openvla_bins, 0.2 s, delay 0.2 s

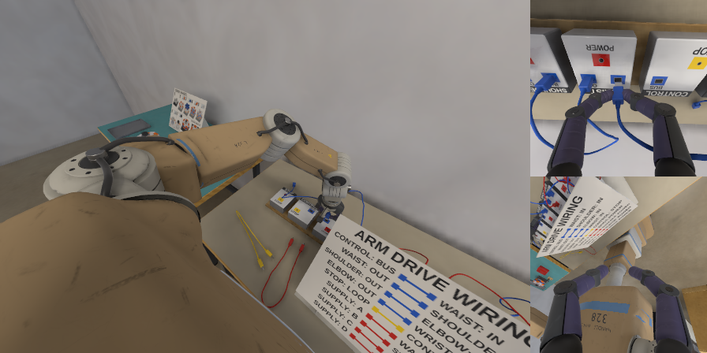R 421 261 83, -38 56 74, 8 81 -58, 28, tips 0 -23 146, 0 22 146. L 254 156 715, 21 54 81, -79 -39 47, 9, tips 0 12 145, 0 -13 146. Base. Head 50 44. Camera 1528, 0 -72 -69

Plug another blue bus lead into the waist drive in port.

128 128 128 128 128 128 57 128 128 128 128 128 128 128 130 131 128 128 128 0 128 128 128 128 128 128 128 128 128 128 128
